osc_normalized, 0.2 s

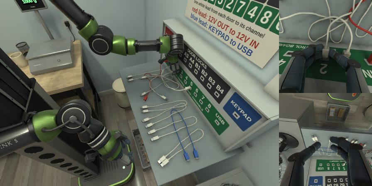R 249 -261 166, 36 8 -93, -21 98 0, 23, tips 0 -21 146, 12 20 147, -12 20 147. L 644 133 91, 22 -8 -97, 4 100 -7, 11, tips 0 14 144, 12 -13 146, -12 -13 146. Base. Camera 267 -428 657, 16 62 -76, 95 -31 -5

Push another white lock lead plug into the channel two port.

[-0.002, 0.000, 0.001, 0.000, 0.000, 0.000, 0.63, 0.000, 0.000, 0.000, 0.000, 0.000, 0.000, 0.000, 0.000, 0.000, 0.034, -0.003, 0.001, 0.000, 0.000, 0.000, 1.00, 0.000, -0.055, -0.040, 0.000, 0.045, -0.026, 0.000, 0.046, -0.024, 0.000, 0.000, 0.000]
